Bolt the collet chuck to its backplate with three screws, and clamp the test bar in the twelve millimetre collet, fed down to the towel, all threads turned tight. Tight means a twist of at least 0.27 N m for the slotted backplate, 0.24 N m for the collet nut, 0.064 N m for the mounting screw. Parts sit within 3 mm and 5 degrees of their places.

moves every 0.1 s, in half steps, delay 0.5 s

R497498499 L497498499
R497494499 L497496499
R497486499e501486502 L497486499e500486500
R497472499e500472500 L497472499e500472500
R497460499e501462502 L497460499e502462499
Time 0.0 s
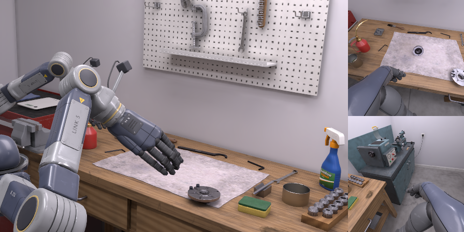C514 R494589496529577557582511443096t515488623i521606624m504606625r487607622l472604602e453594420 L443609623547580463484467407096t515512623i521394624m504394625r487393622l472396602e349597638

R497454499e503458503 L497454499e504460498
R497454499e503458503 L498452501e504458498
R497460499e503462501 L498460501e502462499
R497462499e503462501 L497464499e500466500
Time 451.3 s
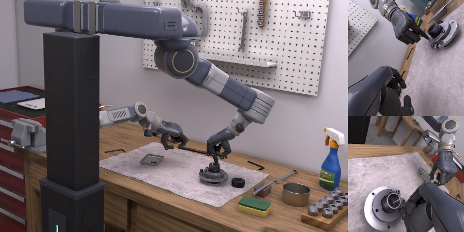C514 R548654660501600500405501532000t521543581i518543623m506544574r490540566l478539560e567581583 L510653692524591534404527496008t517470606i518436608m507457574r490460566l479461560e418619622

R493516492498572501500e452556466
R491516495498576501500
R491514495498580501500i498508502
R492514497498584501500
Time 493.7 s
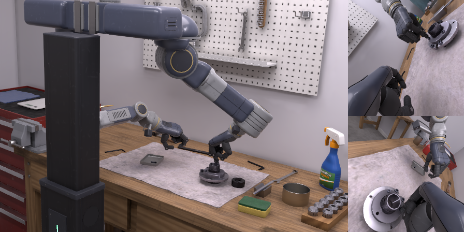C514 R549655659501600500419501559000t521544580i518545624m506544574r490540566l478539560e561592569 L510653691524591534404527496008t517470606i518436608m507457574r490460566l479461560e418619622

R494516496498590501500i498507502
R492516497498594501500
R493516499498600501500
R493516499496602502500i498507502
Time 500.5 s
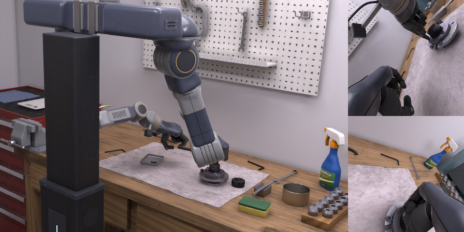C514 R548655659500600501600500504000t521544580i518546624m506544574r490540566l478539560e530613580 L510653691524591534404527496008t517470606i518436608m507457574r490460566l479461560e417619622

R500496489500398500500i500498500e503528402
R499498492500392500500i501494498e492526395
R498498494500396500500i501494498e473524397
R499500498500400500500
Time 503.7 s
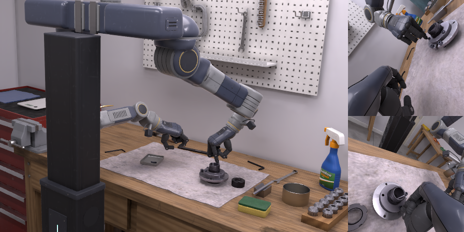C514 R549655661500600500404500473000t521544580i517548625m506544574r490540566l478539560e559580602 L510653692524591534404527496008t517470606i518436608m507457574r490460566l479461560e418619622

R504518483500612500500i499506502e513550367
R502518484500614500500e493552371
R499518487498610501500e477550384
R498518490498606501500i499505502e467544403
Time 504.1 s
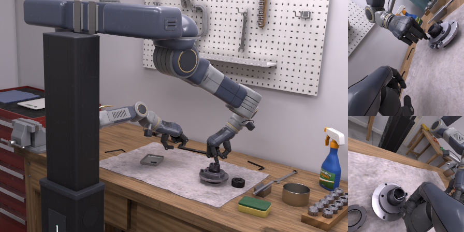C514 R548655661500600500403500476000t521544580i518544623m506544574r490540566l478539560e559581601 L509653692524591534404527496008t517470606i518436608m507457574r490460566l479461560e418618622

R494518491498600501500i499505502e459542421
R493518492498592501500i499506502e448544441
R493518492498588501500i499507502e430554460
R493518494498588501500e407568477
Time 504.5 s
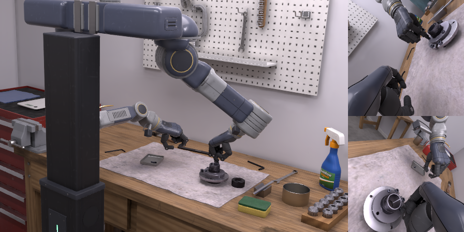C514 R549655659501600501419500559000t521544580i518545624m506544574r490540566l478539560e561592569 L510653691524591534404527496008t517470606i518436608m507457574r490460566l479461560e418619622

R493518494498590501500i499507502e386574497
R492516497498594501500e376568518
R493516499496598502500i499508502e384552538
R493516499496600502500e425530550
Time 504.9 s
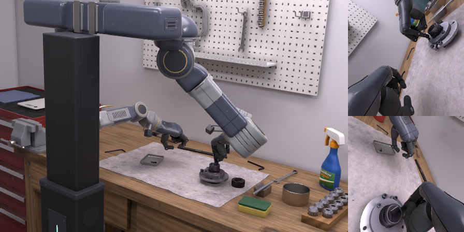C514 R549655659500600500472500596000t521544580i518546624m506544574r490540566l478539560e554598558 L510653691524591534404527496008t517470606i518436608m507457574r490460566l479461560e418619622

R492518497496598502500e483508554
R495518498498596501500i499509503e524494566
R496516500498598501500i499508502e538484584
R496516500498602501500i498509503e534476599
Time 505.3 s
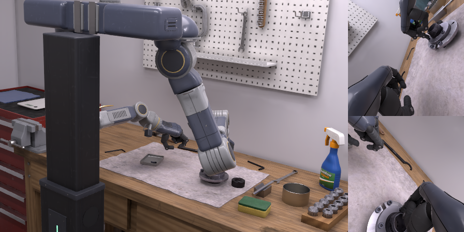C514 R548655658500600501538499592000t521544580i517546624m506544574r490540566l478539560e532613556 L510653691524591534404527496008t517470606i518436608m507457574r490460566l479461560e417619622

R496516502498608501500e518472609
R496516502498614501500i498510503e502468611
R492508501501590502500i498512503e495472584
R493492499501544502500e496484538
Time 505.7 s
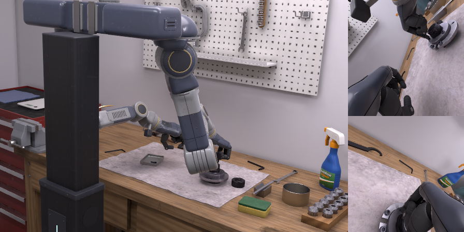C514 R548655658500600500590500543000t521544580i518546624m506544574r490540566l478539560e526615568 L510653691524591534404527496008t517470606i518436608m507457574r490460566l479461560e417619622

R498488496498486501500
R502490495500428500500i499507502
R500496489500398500500i500499500
R498496490500392500500i501495499e491530393
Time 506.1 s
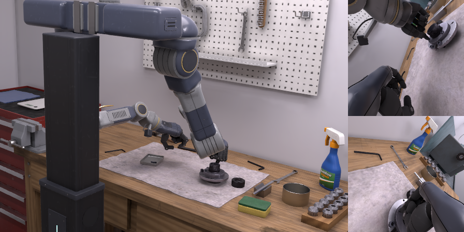C514 R548655659500600500593500464000t521544580i518545624m506544574r490540566l478539560e531609591 L510653691524591534404527496008t517470606i518436608m507457574r490460566l479461560e417619622

R498498494502396499500e478524397
R499500498503400501500
R502500499500402500500e460514423
R502498499502400499500e490500439
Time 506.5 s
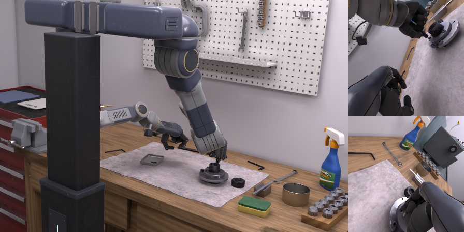C514 R547654659500600499596500470000t521544580i516553626m506544574r490540566l478539560e531610590 L510653692524591534404527496008t517470606i518436608m507457574r490460566l479461560e418619622

R504498498502398499500
R506500498502400499500
R505502496501404502500
R505500496499406503500
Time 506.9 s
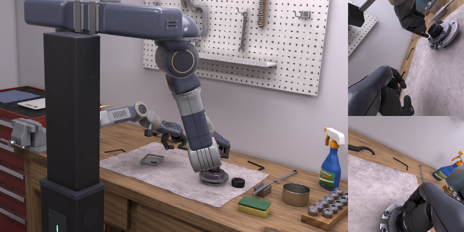C514 R547654658499600499588501548000t521544580i518547624m506544574r490540566l478539560e526615567 L510653691524591534404527496008t517470606i518436608m507457574r490460566l479461560e418619622

R504500500499408503500
R503498503501408502500
R504496505501404502500
R502496506501400502500
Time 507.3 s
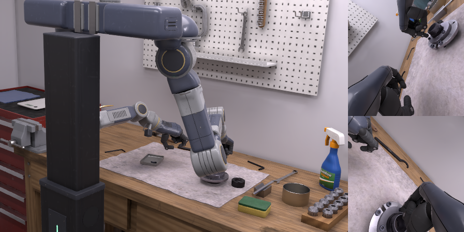C514 R548654658501600500530500595000t521544580i518547624m506544574r490540566l478539560e533612556 L510653692524591534404527496008t517470606i518436608m507457574r490460566l479461560e418619622

R499494507501394502500
R497496508501388502500
R497496510500384500500e506446636
R496496510500384500500e486444642
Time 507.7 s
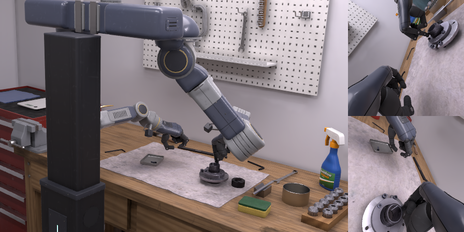C514 R549654658501600499453501588000t521544580i518547624m506544574r490540566l478539560e558595562 L510653692524591534404527496008t517470606i518436608m507457574r490460566l479461560e418619622

R494496507500412500500e477460609
R493496503500458500500
hold
hold
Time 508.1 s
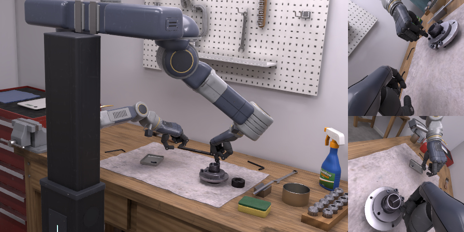C514 R550654659500600500407500536000t521544580i518547624m506544574r490540566l478539560e563588580 L510653692524591534404527496008t517470606i518436608m507457574r490460566l479461560e418619622

hold
R501500497500500500500
hold
R496506502
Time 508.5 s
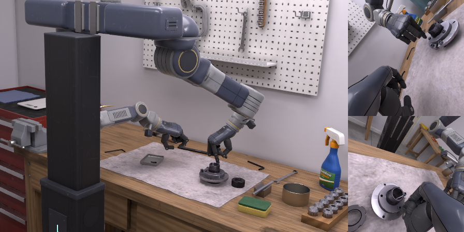C514 R549654661500600500403500474000t521544580i518547624m506544574r490540566l478539560e560580601 L510653692524591534404527496008t517470606i518436608m507457574r490460566l479461560e418619622

R496512500
R497512497
R498510496
R498514494
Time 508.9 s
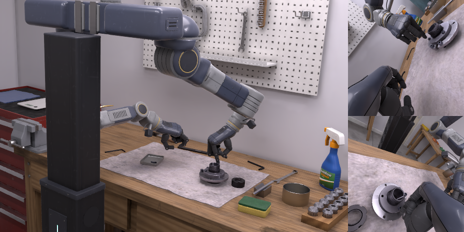C514 R549654661500600500403500474000t521544580i518547624m506544574r490540566l478539560e560580601 L510653692524591534404527496008t517470606i518436608m507457574r490460566l479461560e418619622

R498518490500508500500
R501518487499548498500i499503501
R502518484499592498500i499503501e522544390
R504518483500614500500e513552367
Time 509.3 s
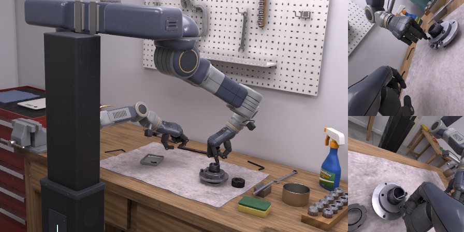C514 R549655661500600500404500474000t521544580i518546624m506544574r490540566l478539560e559580602 L510653692524591534404527496008t517470606i518436608m507457574r490460566l479461560e418619622

R502518484498616501500i499505502e492554369
R501516487498610501500i499505502e475550385
R497518488498604501500i499506502e465544402
R494518491498598501500i499506502
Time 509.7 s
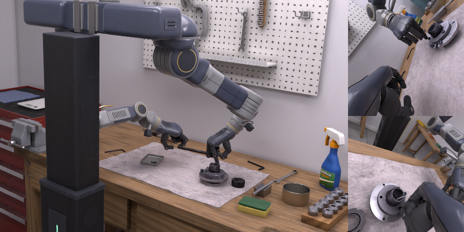C514 R548655661500600500401500489000t521544580i518543623m506544574r490540566l478539560e560583596 L509653692524591534404527496008t517470606i518436608m507457574r490460566l479461560e418619622

R494518491498594501500i499507502
R493518492498590501500
R491518495498588501500i498508502
R492518497498590501500
